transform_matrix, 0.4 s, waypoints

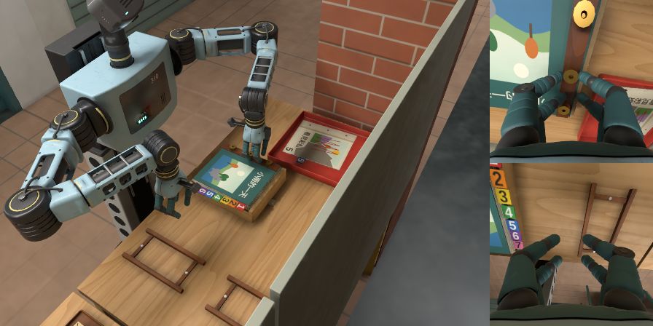R 340 -199 151, 0 0 -100, 8 -100 0, 31, tips 19 -24 131, 19 23 131, -19 24 131, -19 -23 131. L 404 129 92, 0 0 -100, -13 99 0, 19, tips 18 17 131, 19 -19 132, -19 -16 130, -19 17 130. Base. Camera 901 -709 1048, -38 59 -71, 86 50 -5
right matrix: 0.997 0.076 0.000 0.340 0.076 -0.997 0.000 -0.199 0.000 0.000 -1.000 0.151; gripper: 0.031; thumb: 0.019 -0.024 0.131; index: 0.019 0.023 0.131; middle: -0.019 0.024 0.131; ring: -0.019 -0.023 0.131
left matrix: -0.992 -0.126 -0.005 0.404 -0.126 0.992 -0.005 0.129 0.005 -0.004 -1.000 0.092; gripper: 0.019; thumb: 0.018 0.017 0.131; index: 0.019 -0.019 0.132; middle: -0.019 -0.016 0.130; ring: -0.019 0.017 0.130
base: 0.000 0.000 0.000

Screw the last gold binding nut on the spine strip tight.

right matrix: 0.997 0.077 -0.002 0.341 0.077 -0.997 0.000 -0.199 -0.002 0.000 -1.000 0.151; middle: -0.019 0.023 0.131
left matrix: -0.995 -0.101 -0.006 0.404 -0.101 0.995 -0.005 0.130 0.007 -0.004 -1.000 0.092; gripper: 0.012; thumb: 0.018 0.014 0.131; index: 0.019 -0.011 0.130; middle: -0.019 -0.010 0.130; ring: -0.019 0.012 0.130
